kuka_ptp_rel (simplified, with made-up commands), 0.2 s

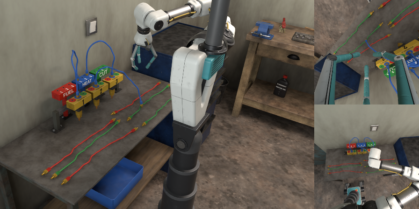R joints 121 73 -123 142 80 -90 49, 423 -346 271, 14 -22 -96, 95 32 7, 47, tips 0 -30 199, 26 15 199, -26 15 200. Torso joints 445. Base. Camera -289 877 929, 38 -76 -53, -87 -49 8

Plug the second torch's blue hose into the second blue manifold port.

PTP_REL {A1 -5.30, A2 2.67, A3 -1.01, A4 -1.16, A5 -3.61, A6 0.64, A7 -13.98}
GRIP(47.7)
